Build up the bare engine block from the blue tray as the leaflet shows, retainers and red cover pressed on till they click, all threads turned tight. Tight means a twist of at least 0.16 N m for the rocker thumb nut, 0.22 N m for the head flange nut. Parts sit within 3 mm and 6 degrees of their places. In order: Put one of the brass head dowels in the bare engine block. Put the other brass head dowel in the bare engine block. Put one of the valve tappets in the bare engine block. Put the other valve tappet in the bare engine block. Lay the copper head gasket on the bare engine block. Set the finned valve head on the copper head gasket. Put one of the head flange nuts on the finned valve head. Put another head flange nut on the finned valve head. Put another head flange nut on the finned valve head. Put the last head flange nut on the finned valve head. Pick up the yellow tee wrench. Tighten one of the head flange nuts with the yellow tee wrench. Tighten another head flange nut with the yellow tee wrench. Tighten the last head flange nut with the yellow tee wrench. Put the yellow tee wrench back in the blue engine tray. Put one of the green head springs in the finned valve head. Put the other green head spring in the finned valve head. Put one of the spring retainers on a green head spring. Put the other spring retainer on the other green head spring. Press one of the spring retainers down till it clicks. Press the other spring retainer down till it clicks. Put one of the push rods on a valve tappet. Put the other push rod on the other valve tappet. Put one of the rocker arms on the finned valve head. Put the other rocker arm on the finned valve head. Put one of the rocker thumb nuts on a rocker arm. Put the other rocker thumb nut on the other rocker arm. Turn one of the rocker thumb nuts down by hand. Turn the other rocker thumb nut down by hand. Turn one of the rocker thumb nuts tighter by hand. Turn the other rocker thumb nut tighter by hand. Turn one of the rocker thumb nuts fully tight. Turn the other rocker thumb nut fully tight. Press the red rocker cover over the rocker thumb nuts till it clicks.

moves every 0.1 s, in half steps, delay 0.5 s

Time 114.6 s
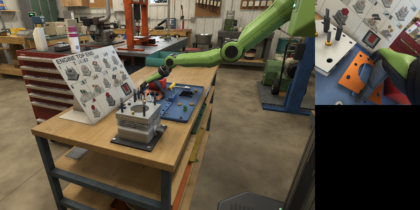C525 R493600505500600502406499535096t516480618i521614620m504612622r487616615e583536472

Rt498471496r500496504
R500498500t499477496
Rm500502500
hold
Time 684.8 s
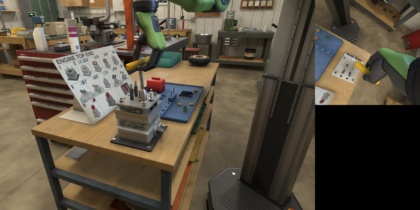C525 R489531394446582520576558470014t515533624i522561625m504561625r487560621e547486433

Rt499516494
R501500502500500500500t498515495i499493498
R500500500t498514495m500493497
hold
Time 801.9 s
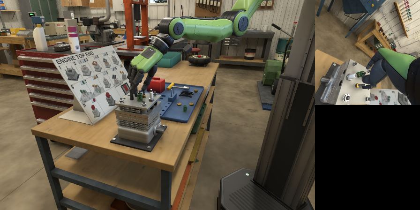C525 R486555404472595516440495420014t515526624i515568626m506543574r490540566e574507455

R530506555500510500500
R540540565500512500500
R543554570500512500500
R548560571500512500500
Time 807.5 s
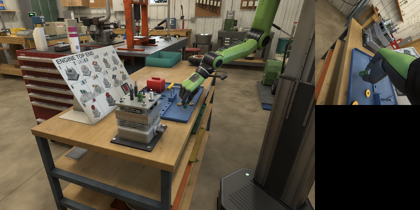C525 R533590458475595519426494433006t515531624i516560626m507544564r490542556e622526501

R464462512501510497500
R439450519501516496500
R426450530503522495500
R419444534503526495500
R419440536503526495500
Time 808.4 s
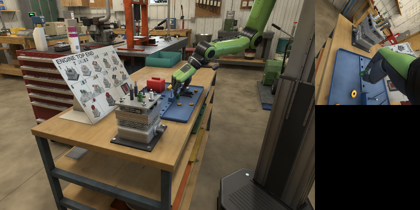C525 R521580462480595523419497442007t515531624i516560626m507545563r490543555e612525503

R441424546501530502500
R446422547501532502500
R450420547499532503500
R456424546499530503500
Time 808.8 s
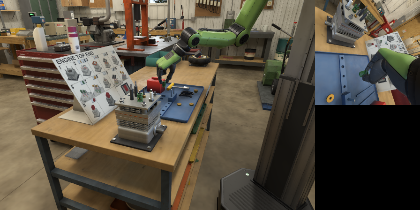C525 R506567470488595528408501460007t515531624i516560626m507545563r490543555e596521504

R468444538499524503500
R479466528499518503500
R490484516
hold
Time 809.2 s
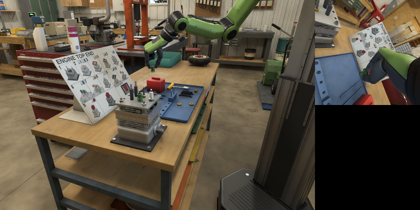C525 R492549480495595530401500485007t515531624i516560626m507545563r490543555e580513506

R501498502502500499500
hold
R500500500
hold
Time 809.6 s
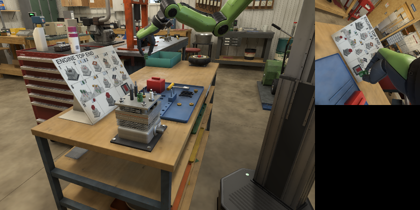C525 R485539487498596529400498501007t515531624i516560626m507545563r490543555e574509508

hold
B500500504
B500500515
B500500532
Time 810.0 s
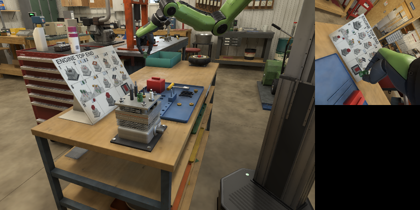C525 R485538487499596529400498501007t515531624i516560626m507545563r490543555e573509508

R499500496500500500500 B500500547
R500500494 B500500559
B500500567
R501498497 B500500572
B500500571
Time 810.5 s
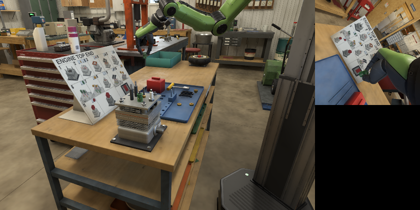C525 R484538483498596529400498499007t515531624i516560626m507545563r490543555e573509506

B500500566
B500500557
B500500546
R501500502 B500500531
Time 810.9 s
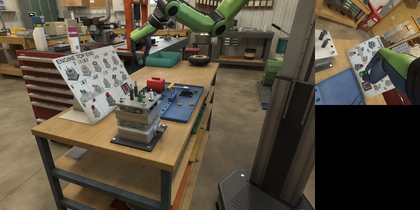C525 R482538451493596528402498481007t515531624i516560626m507545563r490543555e566509491

B500500515
R499500504
hold
hold
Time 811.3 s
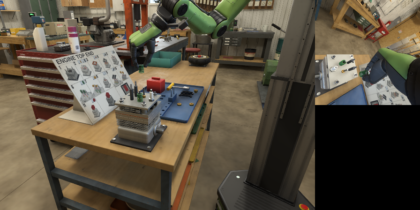C525 R487538416487596526408498461007t515531624i516560626m507545563r490543555e560509470

hold
hold
R502508499500498500500
R500514500
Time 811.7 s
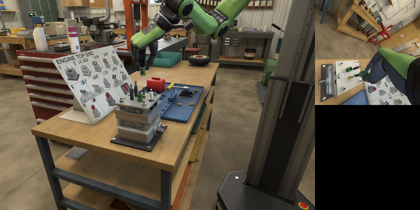C525 R488538412486596526409498459007t515531624i516560626m507545563r490543555e559509467

R500510500500498500500
hold
R502500499
hold
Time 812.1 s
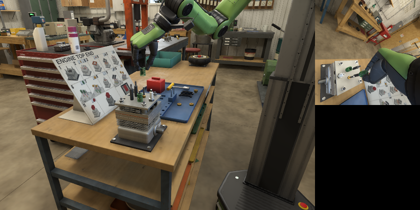C525 R488538412486596526409498459007t515531624i516560626m507545563r490543555e559509467

hold
hold
R502504499503494501500
R503510497503490503500
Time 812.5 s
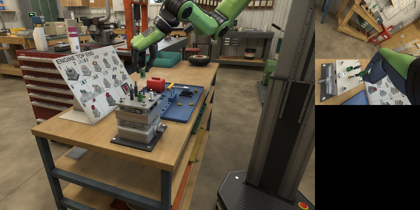C525 R488540412486596526409498458007t515531624i516560626m507545563r490543555e560509468

R504524499503490501500
R504532499501492502500
R504532499500494500500
R502526499500496500500
hold
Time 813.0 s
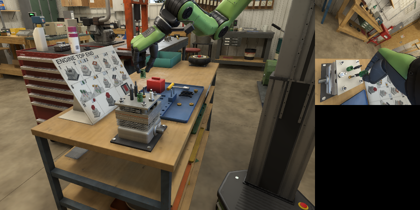C525 R488541412485595526410498456007t515531624i516560626m507545563r490543555e560510468

R500504500
hold
hold
hold
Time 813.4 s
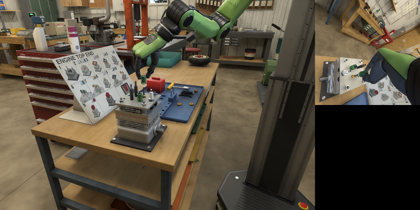C525 R489546412483595526413498451007t515531624i516560626m507545563r490543555e562511469

R500506500500498500500
R502516499500496500500
R502524499500496500500
R500528500500496500500
R500530500500494500500
R502532499500494500500
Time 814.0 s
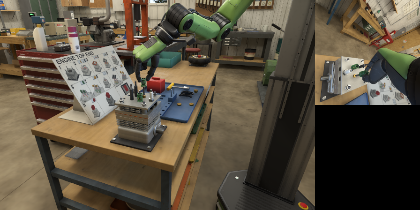C525 R488548412482595526413498450007t515531624i516560626m507545563r490543555e563512470

R502526499
R500518500500496500500
R500508500
hold
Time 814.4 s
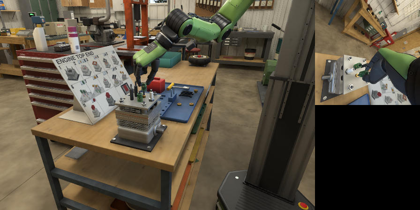C525 R489553412482595526415498448007t515531624i516560626m507545563r490543555e564512470

R502500499
hold
Rt501507498i501494498
Rt500502499i500498499
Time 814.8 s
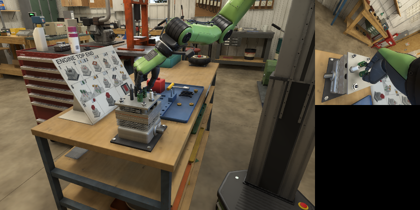C525 R489558412481595525417498444007t515531624i516560626m507545563r490543555e565513470

Rt500499500i500501500
Rt500498500i500502500
Rt500497500i500503500
Rt500496500i499504500
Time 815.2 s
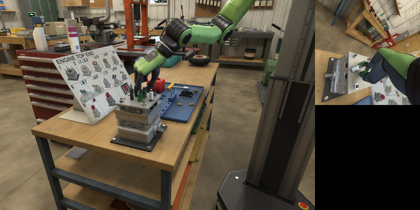C525 R489559412481595525417498444007t515531624i516560626m507545563r490543555e566513470

Ri499506500m500498503r500498504
Rt500499500i500504500m500499504r500499505
Rm500499508r500499505
Rr500499506
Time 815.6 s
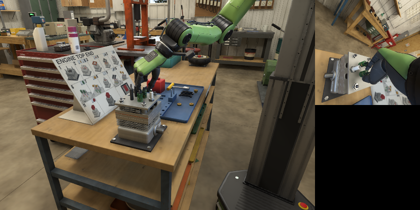C525 R489559412481595525417498444010t515528624i516562626m507545563r490543555e566513470

R500496500m500500503r500499505
R500478500500504500500m499500502r500499504
R500462500500508500500m499500502
R499470498
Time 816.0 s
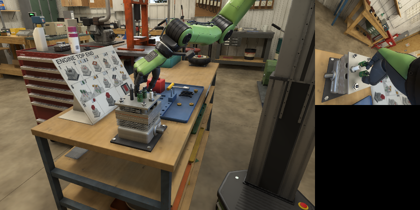C525 R489559412481595525417498444015t515526624i515568626m507544566r490542559e566513470

Rm500500502
R500498500
hold
Rm500501501
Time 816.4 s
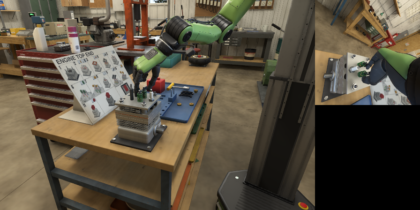C525 R489556412481595525416498446015t515526624i515568626m506543572r490540565e565513470

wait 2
R500484500500502500500
R500470500500506500500
R499464498500506500500
R500468500500506500500
R500480500
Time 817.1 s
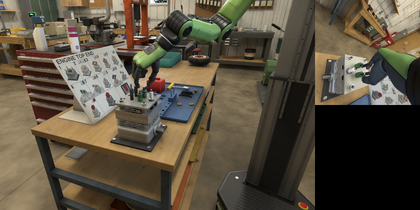C525 R489553412482595526415498447015t515526624i515568626m506543574r490540566e564512470

hold
hold
hold
Rt500499500i500501500
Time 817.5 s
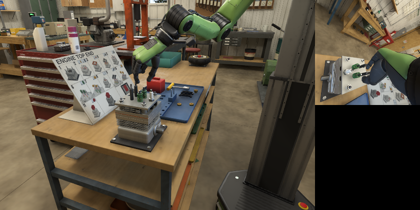C525 R489547412483595526413498450015t515526624i515568626m506544574r490540566e562511469

Rt500491502i499511502
Rt500478502i499524501
Rt500469499i500531498
Rt500472497i500525496
Ri501514497
hold
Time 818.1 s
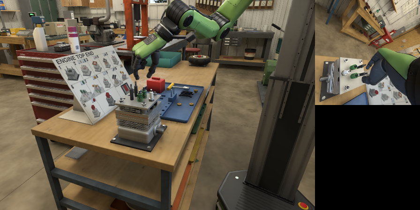C525 R489546412483595526413498451015t515526624i515568626m506544574r490540566e562511469

hold
hold
R498470501500504500500t500512501i499492501
R494442502501508502500t500516500i499488501
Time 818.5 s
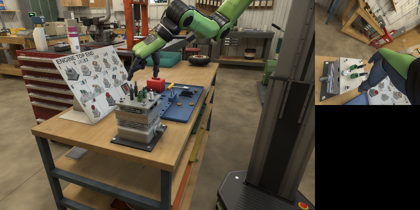C525 R489546412483595526413498451062t515495625i515601625m506544575r490540566e562511469

R491432511501510504500t500514498i500488501
R488444527502508508500t500510492i500492498
R483482545504500513500t501512484i500491489
R482528560505492517500t501510486i501488482
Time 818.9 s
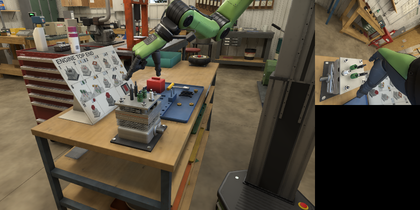C525 R489545412483595527413498451071t515489623i515605624m506544575r490540566e562511469

R485562572507484517500t501511491i502490485
R489576577507476517500t500509497i501491493
R500580578507470515500t500504499i500497499
R510578579506464513500t500501499i500497499
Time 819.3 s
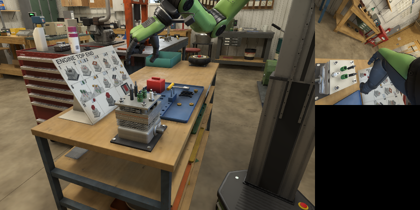C525 R486533415480594528410494456043t515508619i515589625m506544575r490540566e558508470

R524570576504462507500t500503498i501495498m500500499r500500499
R534564573503462503500t500499500i500497500r500500501
R544556566501462497500t500502499i501496499r500501500
R552552563503462495500t501511497i502488496m500500497r500501498
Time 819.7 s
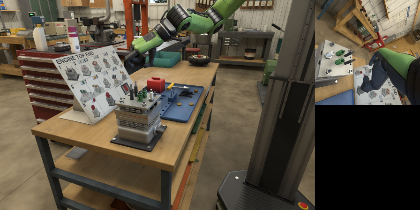C525 R483548433463588529420486441022t516522607i516574608m506544575r490540566e562505494

R559546561501462491500t500502500i500497500m500499500r500500499
R567540558500462487500t500497501i499504502m500500501r500499501
R573532557499464484500t500494502m500500502
R575526556498466480500r500500501
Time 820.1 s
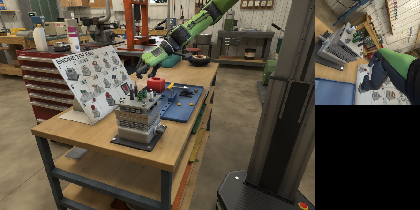C525 R489561448453586519440485421019t516523606i517570607m506544574r490540566e565495513

R577522557499468477500
R578518555499472477500i500501500
R578520553498482475500
R572524548497496478500
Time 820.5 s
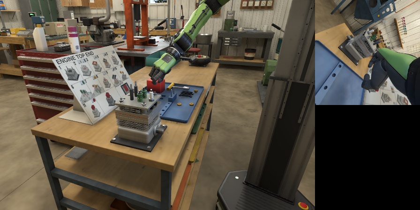C525 R502570460457590507463490408017t517524606i517569607m506544574r490540566e566484524

R550528532497514484500
R528532516499528490500
R512536505499536496500
R504542499499538498500
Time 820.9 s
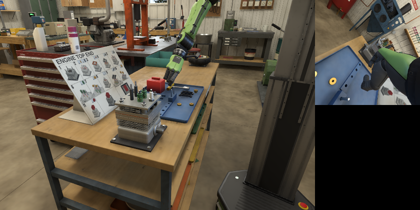C525 R517575470469595499480493402019t517523606i517570608m506543574r490540566e566476529

R499548498500536500500
R499554498500532500500
R499556498500528500500
R501550497502522499500
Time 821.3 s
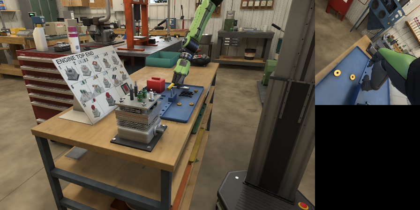C525 R527582476479598500467494406019t517523606i517571608m506543574r490540566e571477532

R501532497502512499500
hold
hold
hold
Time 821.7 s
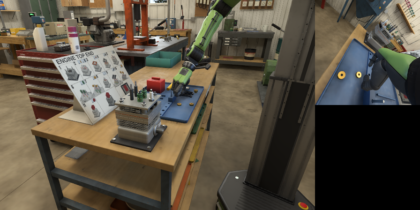C525 R527592476481598505445493417019t517523606i517571608m506543574r490540566e582490529

hold
hold
R498512501500504500500
R496524501500508500500
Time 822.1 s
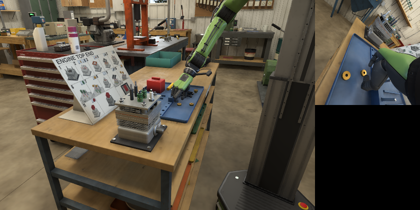C525 R527598476481598507438494421019t517523606i517571608m506543574r490540566e586498525

R496528499500508500500
R497524499500506500500
R499514498
hold
R500500500
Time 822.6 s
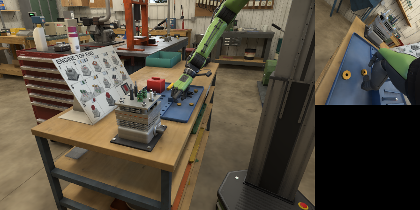C525 R527600476482598508436494423019t517523606i517571608m506543574r490540566e587500523

hold
hold
hold
hold
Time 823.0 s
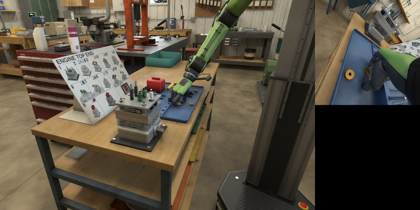C525 R526604476482598508434494425019t517523606i517571608m506543574r490540566e588503521

R498500501
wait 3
Rt500505500i500495500
hold
Ri501495500
Ri501495500
Rt500501500i500495500
Rt500502500i500495500
Rt500503500i500495500
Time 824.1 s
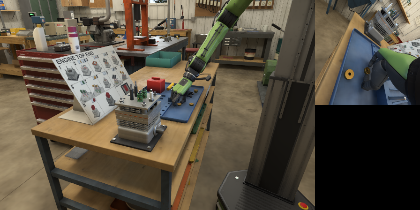C525 R526604476482598508434494425015t517525606i517568608m506543574r490540566e588503521

Rt501500500i500499500
Rt501502499i501497498m500500499r500500498
Rt501503498m500500497r500500497
Rt500504499i501495498r500500497
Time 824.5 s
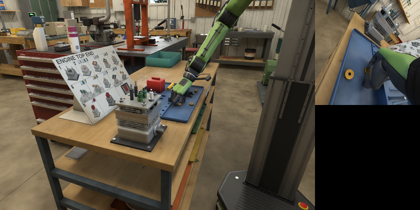C525 R526604476482598508434494425009t517529606i518562608m506543574r490540566e588503521

Rm500500497r500500497
Rt500503499m500500497r500500497
R500502500m500500497r500500497
hold
Rm500500497r500501498
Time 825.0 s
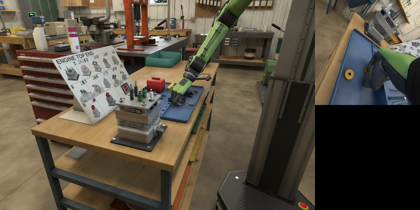C525 R526604476482598508434494425007t518530606i518561608m506543573r490540564e588503521

hold
R500496500
R500488500500498500500m500501498r500501499
R498478501500494500500
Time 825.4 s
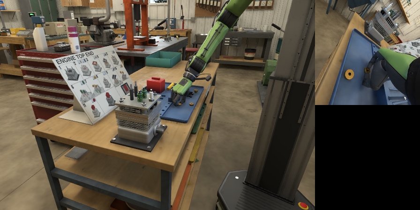C525 R526604476482598508434494425007t518531607i518561608m506544568r490540560e588503521

R500468500500492500500
R500470500500492500500
R502484499
hold
hold
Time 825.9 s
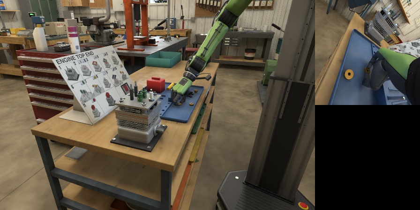C525 R526602476482598508435494424007t518531607i518561608m506544565r490542558e587501522

hold
hold
R500482500500494500500
R500464500500486500500
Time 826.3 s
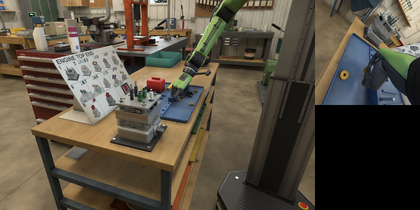C525 R526597476481598507438494422007t518531607i518561608m506545564r490542558e586497525

R500456500500480500500
R500458500500478500500
R500466500500482500500
R500476500499486498500
R500486500
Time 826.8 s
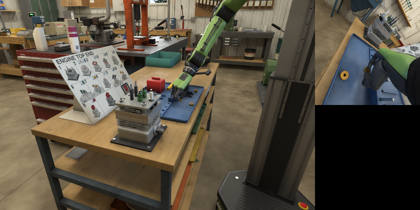C525 R526596476481598507439494421007t518531607i518561608m506545564r490542558e585496526

hold
hold
hold
B500500496
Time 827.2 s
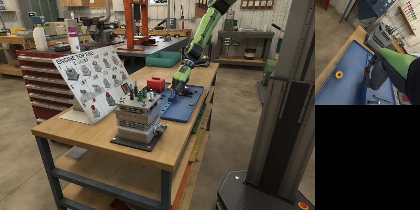C525 R526588476480598504451494413007t518531607i518561608m506545564r490542558e579487531

B500500482
B500500463
R501500504 B500500448
B500500442
B500500446
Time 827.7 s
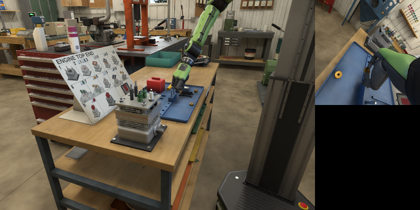C525 R526586476481598503454494412007t518531607i518561608m506545564r490542558e577484531

B500500459
R501500496 B500500477
hold
R499500496
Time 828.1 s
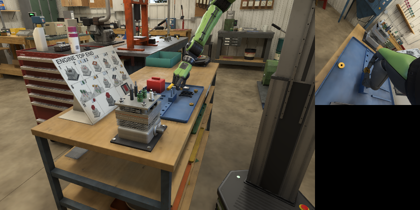C525 R529586491481598506444494417007t518531607i518561608m506545564r490542558e588484542

hold
hold
hold
R500488500500490500500
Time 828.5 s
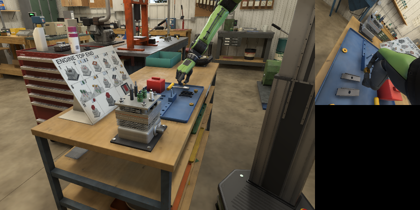C525 R534586505482598507436494424007t518531607i518561608m506545564r490542558e595484547

R501474502500480500500
R499466503500470500500
R498464501501466502500
R486468496501470504500
